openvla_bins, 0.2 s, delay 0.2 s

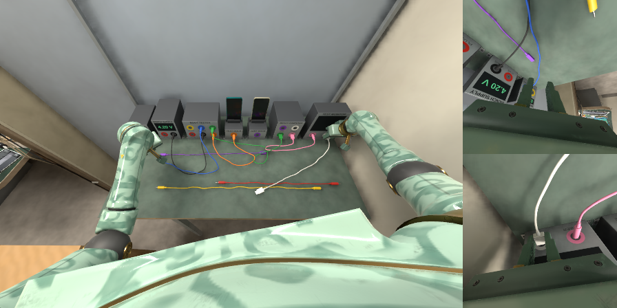R 490 -88 779, 1 15 99, -100 0 1, 20. L -343 -15 643, -32 16 93, -75 56 -35, 26. Base. Head -11 57. Camera 654, 0 -55 -84

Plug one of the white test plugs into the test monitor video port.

128 128 128 128 128 128 78 128 128 128 128 128 128 60 128 128 128 128 128
